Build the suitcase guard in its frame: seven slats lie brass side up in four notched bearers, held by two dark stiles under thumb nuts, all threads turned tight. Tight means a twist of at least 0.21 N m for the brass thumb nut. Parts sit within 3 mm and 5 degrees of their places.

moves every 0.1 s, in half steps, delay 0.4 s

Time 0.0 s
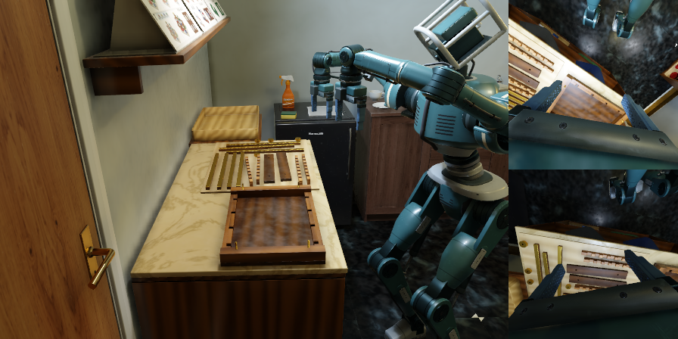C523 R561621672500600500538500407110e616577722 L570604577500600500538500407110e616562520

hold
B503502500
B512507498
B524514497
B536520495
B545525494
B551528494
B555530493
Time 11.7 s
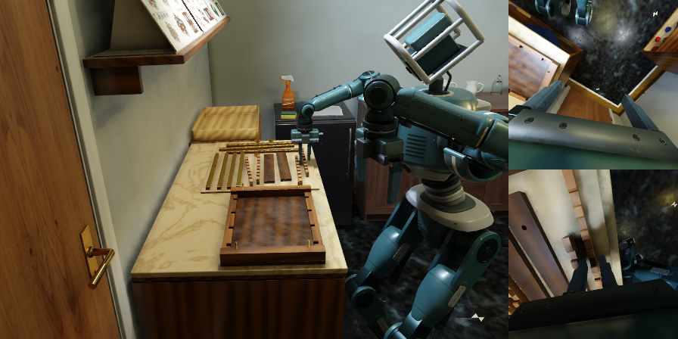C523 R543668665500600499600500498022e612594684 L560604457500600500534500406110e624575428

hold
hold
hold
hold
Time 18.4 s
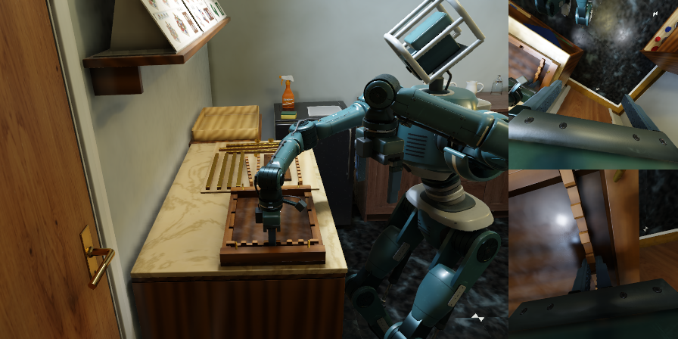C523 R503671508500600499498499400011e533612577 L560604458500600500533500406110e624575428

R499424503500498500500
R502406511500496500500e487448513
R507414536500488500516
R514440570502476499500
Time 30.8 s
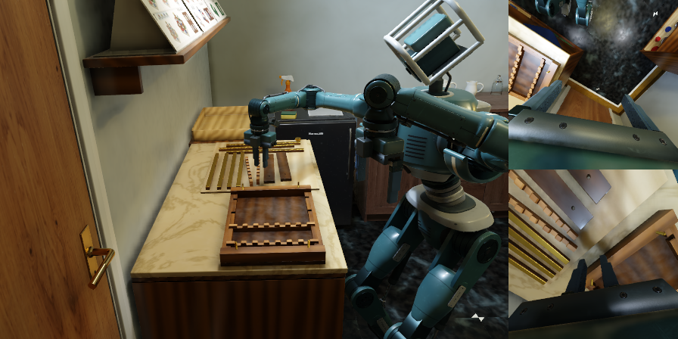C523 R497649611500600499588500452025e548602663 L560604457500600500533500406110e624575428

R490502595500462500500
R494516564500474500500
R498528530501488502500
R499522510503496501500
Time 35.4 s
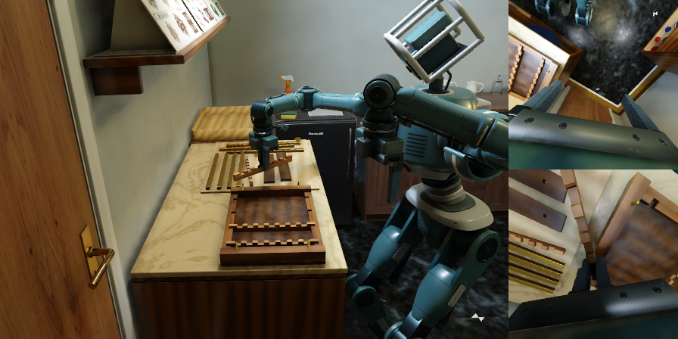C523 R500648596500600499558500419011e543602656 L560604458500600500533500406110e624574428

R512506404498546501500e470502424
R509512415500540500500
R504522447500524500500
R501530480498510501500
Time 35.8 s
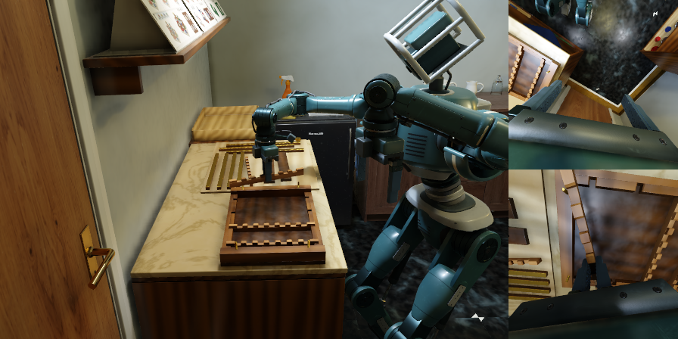C523 R502648573500600500527500404011e533602641 L560603457500600500533500406110e624574428

R502524499497502499500
R501512502
hold
hold
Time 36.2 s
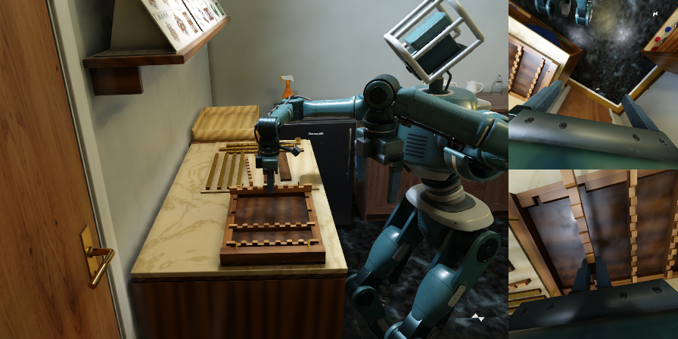C523 R504651556500600501499501400011e528604626 L560604457500600500533500406110e624575428

hold
R500514500501500497500
R501530502499500496500
R503542501500500493500
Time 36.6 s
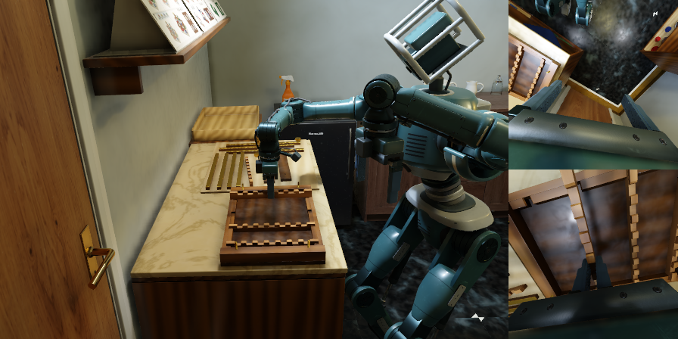C523 R504654556500600499498499400011e528605627 L560604457500600500533500406110e624575428

R503544501500500493500
R502538499
R500530500
R498520501
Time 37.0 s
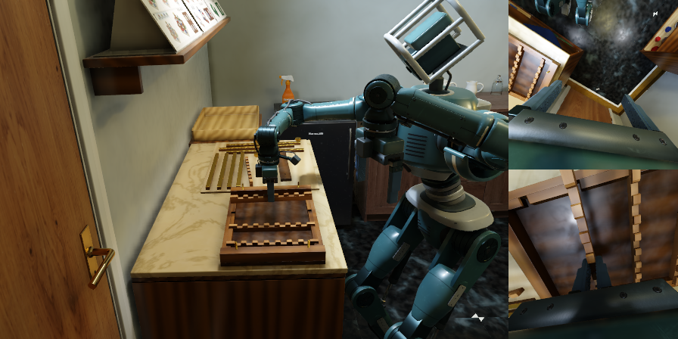C523 R504657556502600499498499400011e528607626 L560604457500600500533500406110e624575428

R496512501
R494510499499500503500
R497514499501500504500
R500518500500500507500
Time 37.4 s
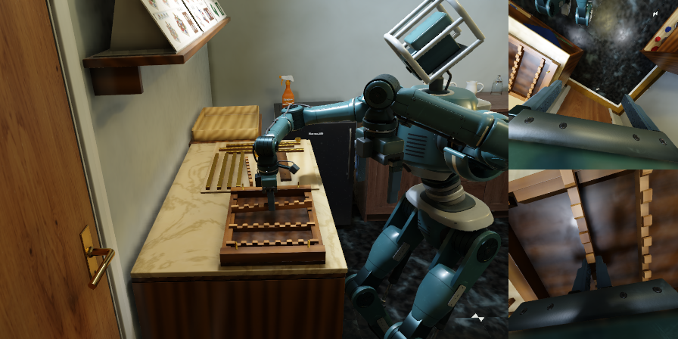C523 R505666556505600499498500400011e528611626 L560604457500600500534500406110e624575428

R500522500500500507500
R502514499
hold
hold
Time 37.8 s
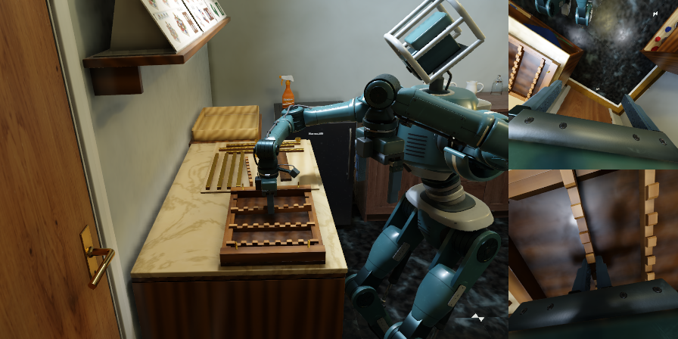C523 R504669556503600500498500400011e529612626 L560604458500600500533500406110e624575428

R500502500500500500511
hold
hold
hold
R500484500
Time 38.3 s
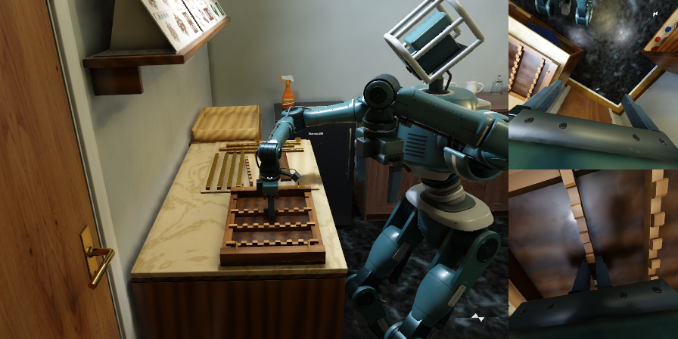C523 R504671556500600500498500400011e529613626 L560604458500600500533500406110e624575428

R500458500e497476502
R498430504e495462503
R497412509500504500500
R494416530500514500506
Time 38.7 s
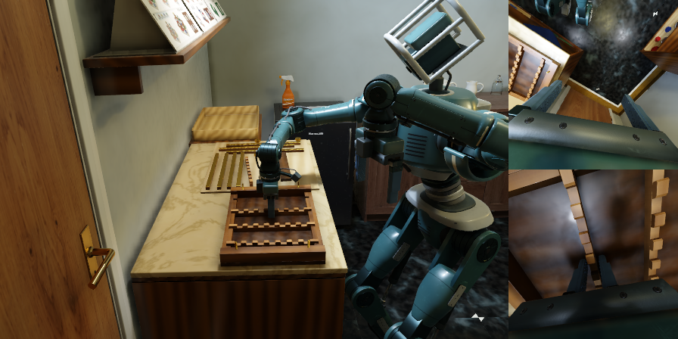C523 R504671556500600500498500400022e529613626 L560604457500600500533500406110e624575428

R487436561500526500500
R482464586500536500500
R478486598500540500500
R478498602499542498500
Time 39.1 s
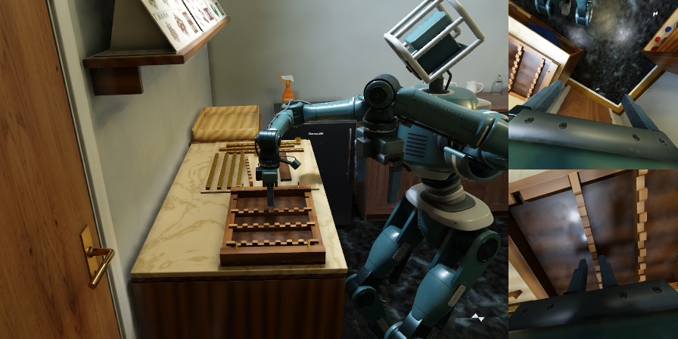C523 R504658557500600499497499400022e528607627 L560604457500600500533500406110e624574428

R478500602501542497500e536494567
R478500602502542499500e540492565
R477502601500544500500e542494561
R478502602500544500500e539494553
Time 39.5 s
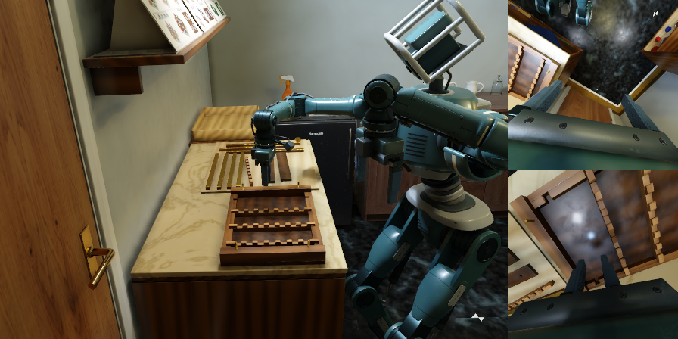C523 R500649573499600499473499404028e533603640 L560604458500600500533500406110e624574428

R478500602500542500500
R478500602500542500500
R478498602500542500500
R477500601502542499500
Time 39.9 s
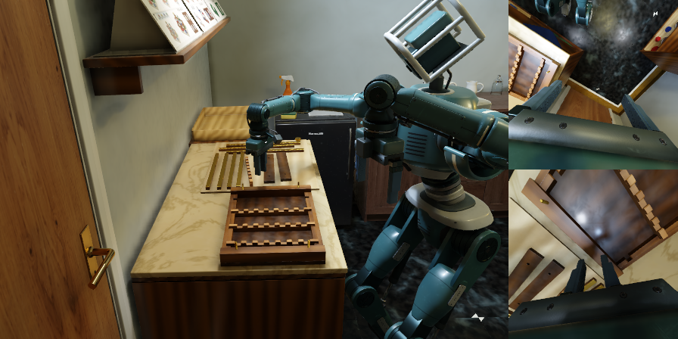C523 R496649595500600499444499417028e541602654 L560604457500600500534500406110e625574427

R477500601502542499500
R478500602503542501500
R478500602501544502500
R480500601500544500500
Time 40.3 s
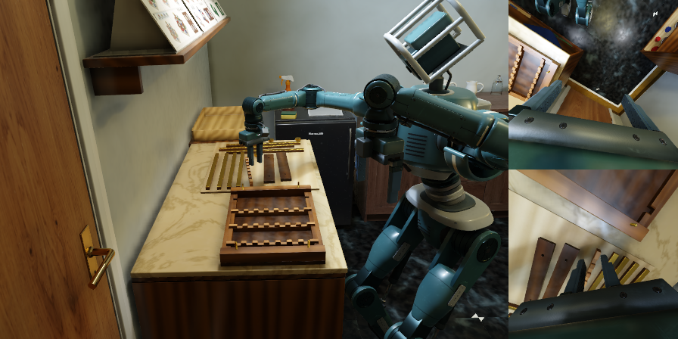C523 R491649617500600498421499439028e550601664 L560604458500600500533500406110e624574428

R479502600500542500500
R483510580500532500500
R491524544501518502500
R496526517
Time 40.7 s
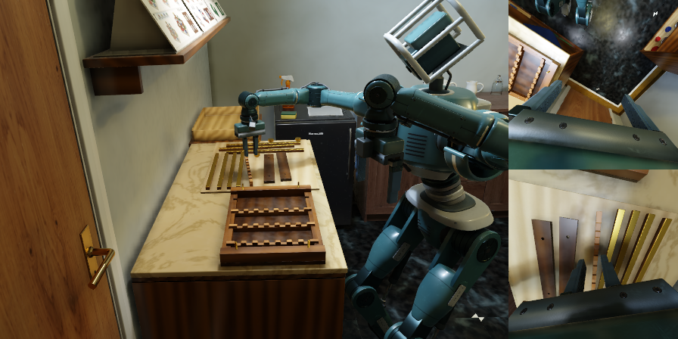C523 R487649636500600499407499463028e555601669 L560604457500600500533500406110e624574428

R499516506502502499500
hold
R499502498
hold
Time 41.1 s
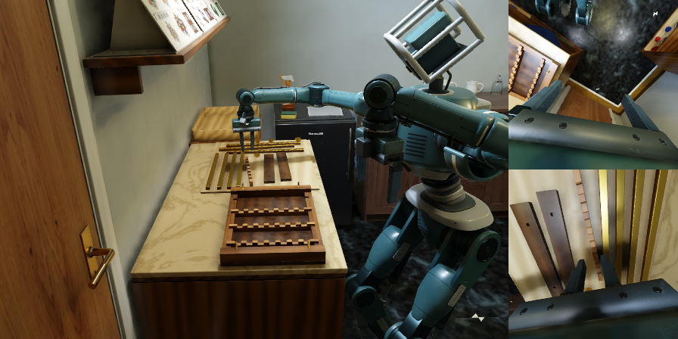C523 R484651655499600498401499490028e557601670 L560604458500600500533500406110e624574428

hold
R503516486501500502494
R503532472
R503548465500500500500e492504495
R501556461
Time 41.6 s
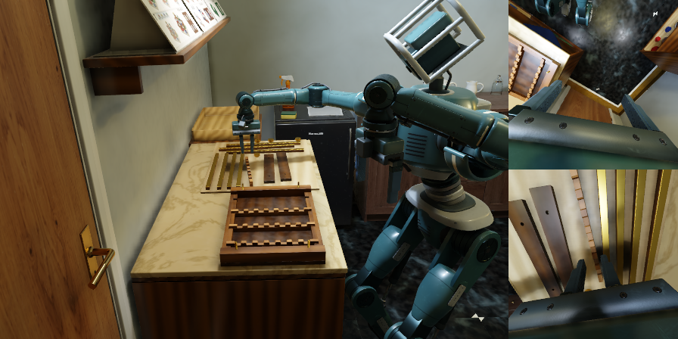C523 R483653656500600499400500491028e557602670 L560604457500600500534500406110e624574428

R501552473
R502548489
R502540499
R500534500
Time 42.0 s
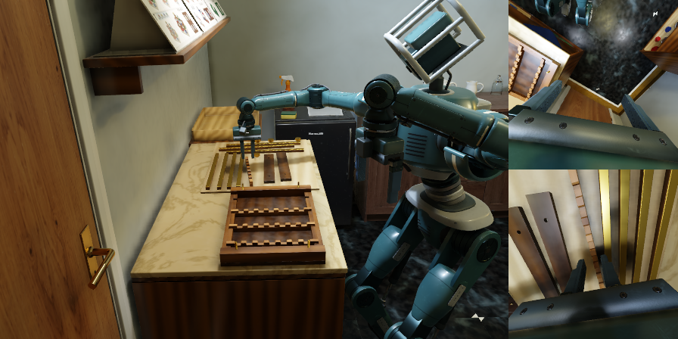C523 R484660651499600499400499491028e556603669 L560604457500600500533500406110e624574428

R500520500
hold
hold
R500498500500500500478
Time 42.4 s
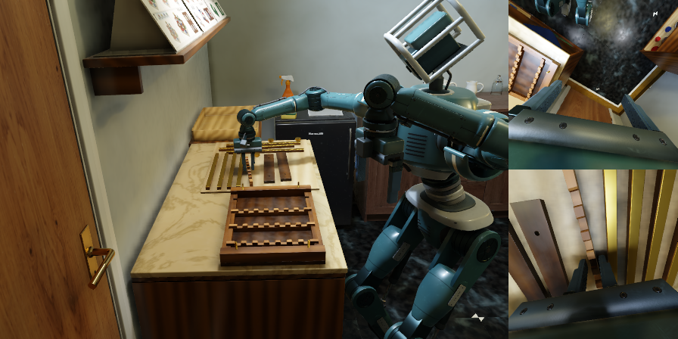C523 R484670647499600499400499491022e555605668 L560604458500600500533500406110e624574428

hold
hold
hold
hold
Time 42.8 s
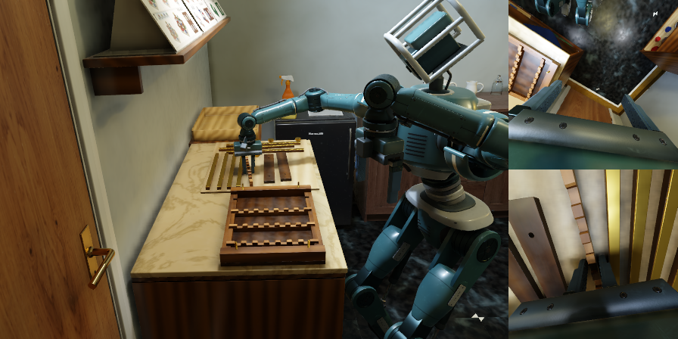C523 R484673647499600499400499491022e555606668 L560604457500600500533500406110e624574428

hold
R500470500
R499436498
R501408494500496500500
R506402484500490500500
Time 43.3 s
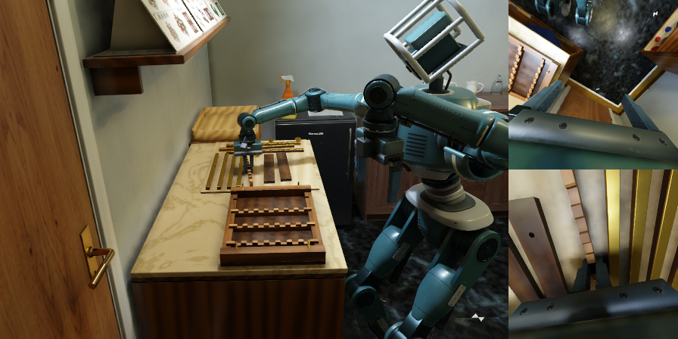C523 R484672647499600499400499491011e555606668 L560604457500600500534500406110e624574428

R516420454500472500500
R524448423500452500500
R529476402500440500500
R532492396499436498500e481496486
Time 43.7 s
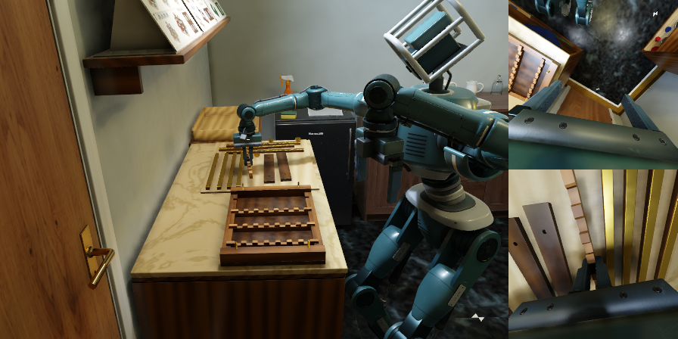C523 R484661647499600499401499490011e556603669 L560604457500600500534500406110e624574428

R534500394501436497500e474496479
R533500393500434500500
R534500394500434500500
R532500396499436498500
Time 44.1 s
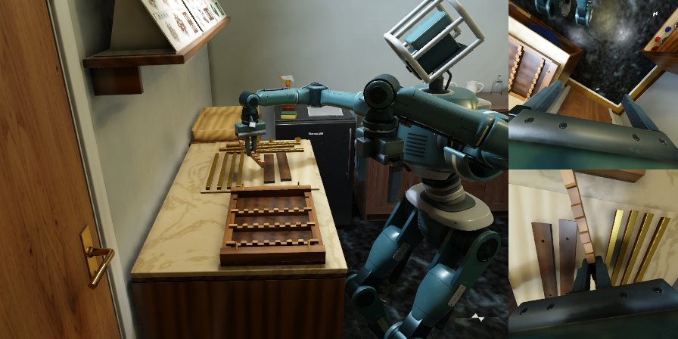C523 R489648632498600499409498460011e555601668 L560604457500600500533500406110e624574428

R532500396499436498500
R531502394500436500500
R532504398500438500500e459498448
R529508409500444500500e465498449
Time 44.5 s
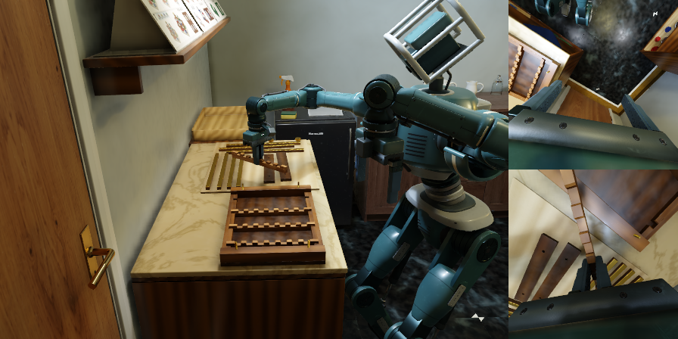C523 R496648610499600500438499421011e548601663 L560604457500600500533500406110e624574428

R520520442500464500500
R508534476500486500500
R501530497
R498512501
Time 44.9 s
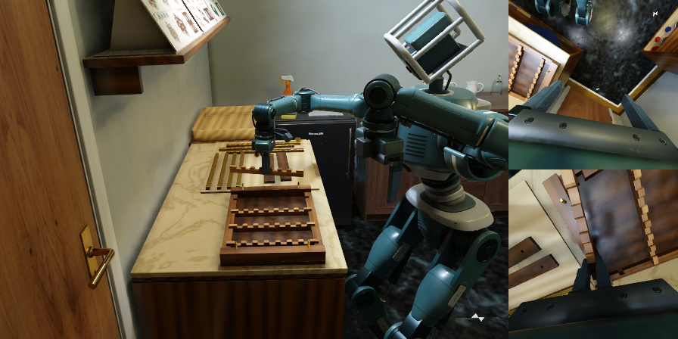C523 R502649588500600500481500402011e539602652 L560604457500600500534500406110e624575428

R500502500
R500500500500500500500
hold
hold
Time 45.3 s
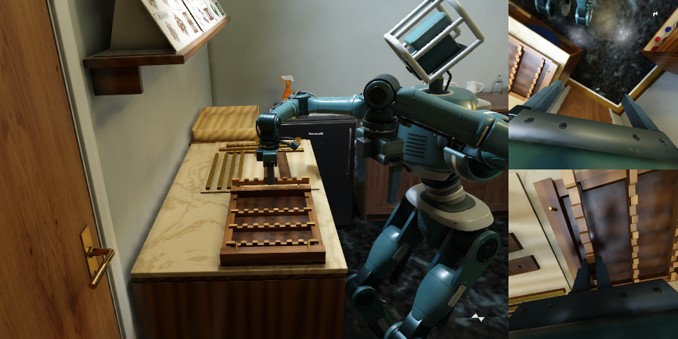C523 R505654580500600500498500400011e536604647 L560604458500600500533500406110e624575428

R500514500498500497500
R503532501498500494500
R503542501500500493500
R503542501500498493500
R501536502
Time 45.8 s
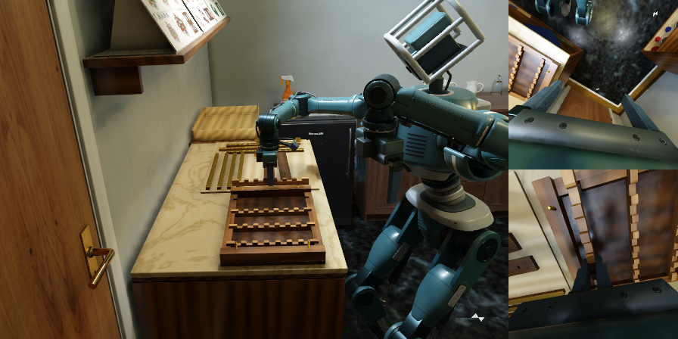C523 R505655580500600500498500400011e536604647 L560604457500600500533500406110e624575428

R500530500
R497520499
R496514501
R496512501499500503500
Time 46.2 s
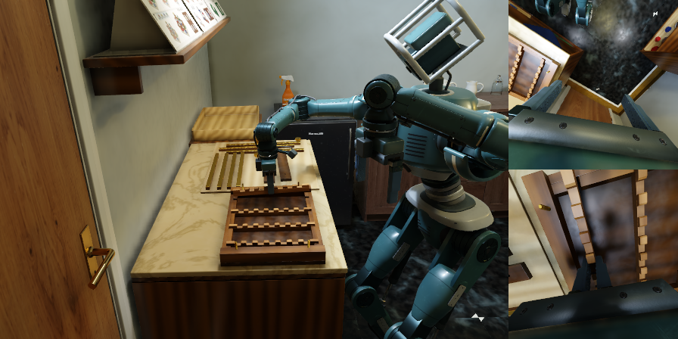C523 R505663580505600499499499400011e536608647 L560604457500600500534500406110e624575428

R497512499499500506500
R500518500500500507500
R500522500500500507500
R502514499
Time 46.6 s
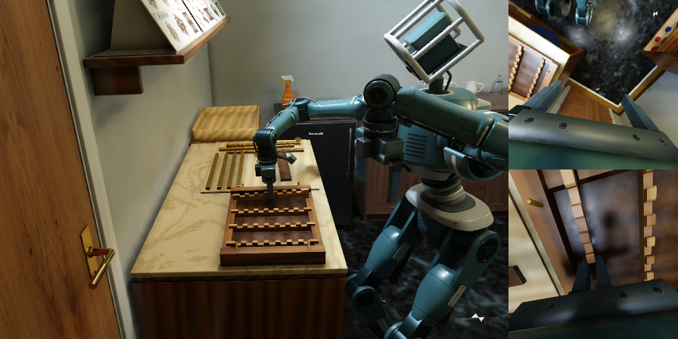C523 R504667580505600499499499400011e536610646 L560604457500600500533500406110e624575428

hold
R500502500
hold
R500502500500500500511
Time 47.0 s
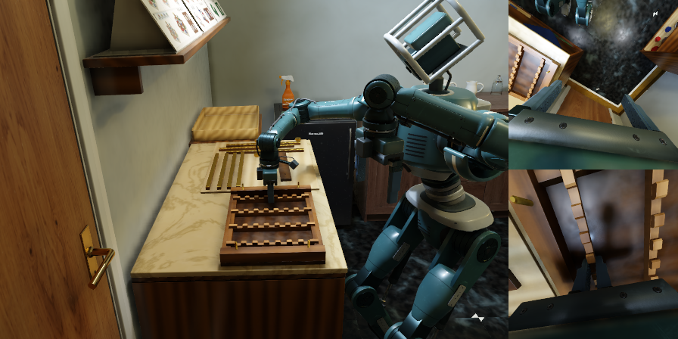C523 R504671580500600499498499400011e537611647 L560604457500600500533500406110e624575428

hold
hold
hold
R500496500
R500472500
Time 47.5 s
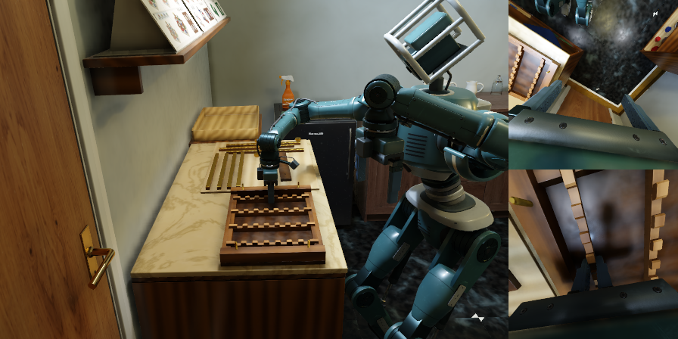C523 R505671580500600499498499400017e537611647 L560604457500600500533500406110e624575428

R499444503500500500520
R504422517
R508420538e516462532
R516444568
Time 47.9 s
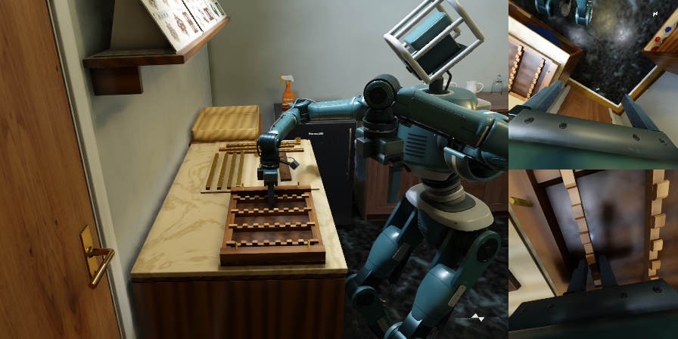C523 R505671580500600499498499400022e537611647 L560604457500600500534500406110e624575428

R521474591
R523492602
R522498603
R522500603
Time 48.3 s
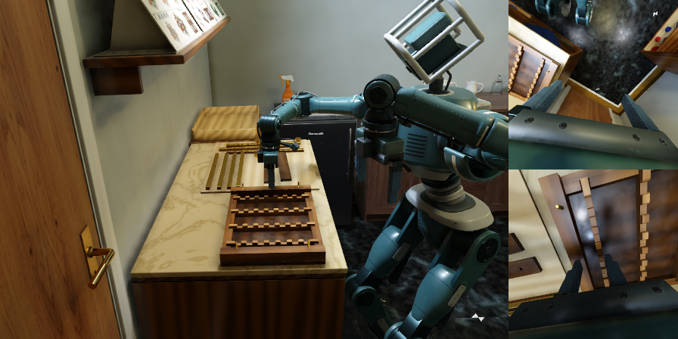C523 R506655585499600499499499400042e539605651 L560604457500600500533500406110e624575428

R523502605
R524502603
R524500603
R522500603
